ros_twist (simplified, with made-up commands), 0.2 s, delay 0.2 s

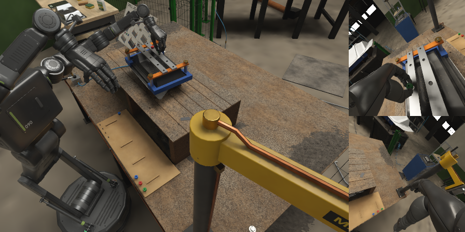R 431 71 639, 0 0 -100, 100 0 0, 96, tips 15 -12 123, 21 106 124, 4 106 125, -13 107 122, -28 104 102. L 369 674 413, 2 -2 -100, -93 37 -3, 10, tips 15 -34 124, 24 -59 126, 7 -58 125, -10 -43 56, -22 -42 51. Base. Camera 885 -399 1090, -27 63 -73, 94 33 -5

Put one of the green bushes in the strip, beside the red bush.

right_twist: {linear: {x: -0.001, y: -0.002, z: 0.000}, angular: {x: 0.00, y: 0.00, z: 0.00}}
right_gripper: {position: 0.096}
right_thumb: {thumb_x: 0.000, thumb_y: 0.000, thumb_z: 0.000}
right_index: {index_x: 0.000, index_y: 0.000, index_z: 0.000}
right_middle: {middle_x: 0.000, middle_y: 0.000, middle_z: 0.000}
right_ring: {ring_x: 0.000, ring_y: 0.000, ring_z: 0.000}
right_little: {little_x: 0.000, little_y: 0.000, little_z: 0.000}
left_twist: {linear: {x: 0.000, y: -0.003, z: -0.023}, angular: {x: 0.00, y: -0.01, z: 0.00}}
left_gripper: {position: 0.000}
left_thumb: {thumb_x: 0.000, thumb_y: 0.000, thumb_z: 0.000}
left_index: {index_x: 0.000, index_y: 0.000, index_z: 0.000}
left_middle: {middle_x: 0.000, middle_y: 0.000, middle_z: 0.000}
left_ring: {ring_x: 0.000, ring_y: 0.000, ring_z: 0.000}
left_little: {little_x: 0.000, little_y: 0.000, little_z: 0.000}
cmd_vel: {linear: {x: 0.000, y: 0.000}, angular: {z: 0.00}}
